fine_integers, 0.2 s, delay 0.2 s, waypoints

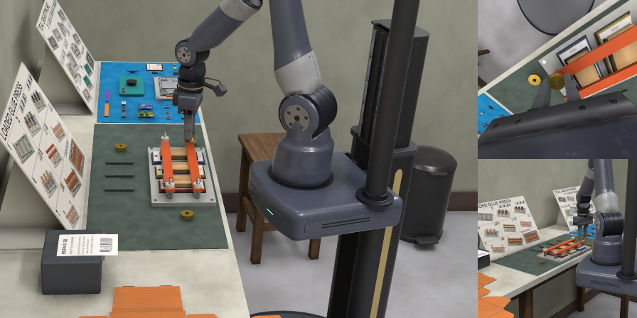R 265 -257 66, 0 1 -100, 48 88 0, 27. Base. Camera 871 1489 900, -36 -82 -44, -93 36 7
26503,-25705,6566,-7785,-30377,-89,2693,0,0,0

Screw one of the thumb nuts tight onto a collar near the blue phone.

26527,-25676,6630,-15115,-27389,10,1592,-1,10,1
